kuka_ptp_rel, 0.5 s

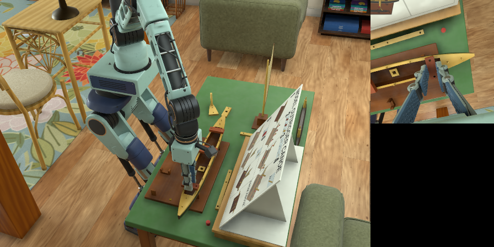R joints 46 45 -1 88 1 47 -48, 414 -411 115, 1 -1 -100, 1 -100 1, 19. Torso joints 335. Base. Camera 720 -1133 1001, -30 71 -64, 94 35 -6

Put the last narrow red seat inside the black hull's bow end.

PTP_REL {A1 0.02, A2 0.72, A3 0.02, A4 0.05, A5 0.00, A6 -0.76, A7 0.00}
GRIP(0.0)
